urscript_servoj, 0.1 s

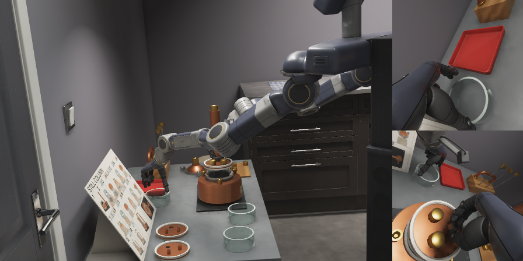R joints -8 64 -76 69 26 -72 62, 538 145 169, 5 1 -100, 96 26 5, 13, tips 15 33 124, 24 60 125, 6 61 125, -10 43 56, -22 42 51. L joints 27 60 -60 29 48 -40 5, 713 334 64, 0 0 -100, -100 -9 0, 96, tips 15 12 123, 24 -105 125, 6 -106 126, -10 -40 66, -21 -39 59. Torso joints 612. Base. Camera -786 1442 753, 72 -65 -24, -68 -73 -8
servoj([-0.1328, 1.1091, -1.3177, 1.2096, 0.4467, -1.2613, 1.0873]) # right
rq_move(222) # right
set_thumb([0.015, 0.033, 0.124]) # right
set_index([0.024, 0.060, 0.125]) # right
set_middle([0.006, 0.061, 0.125]) # right
set_ring([-0.010, 0.043, 0.056]) # right
set_little([-0.022, 0.042, 0.051]) # right
servoj([0.4748, 1.0537, -1.0429, 0.4994, 0.8293, -0.6949, 0.0810]) # left
rq_move(0) # left
set_thumb([0.015, 0.012, 0.123]) # left
set_index([0.024, -0.105, 0.125]) # left
set_middle([0.006, -0.106, 0.126]) # left
set_ring([-0.010, -0.040, 0.066]) # left
set_little([-0.021, -0.039, 0.059]) # left
set_torso([0.612])
set_base([0.000, 0.000, 0.0000])

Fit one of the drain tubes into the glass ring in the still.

rq_move(225) # right
set_thumb([0.016, 0.032, 0.124]) # right
set_ring([-0.011, 0.044, 0.055]) # right
set_little([-0.021, 0.041, 0.051]) # right
servoj([0.4610, 1.0460, -1.0335, 0.4632, 0.8405, -0.6679, 0.0566]) # left
rq_move(1) # left
set_index([0.024, -0.106, 0.124]) # left
set_ring([-0.010, -0.040, 0.065]) # left
set_base([0.000, 0.000, -0.0002])
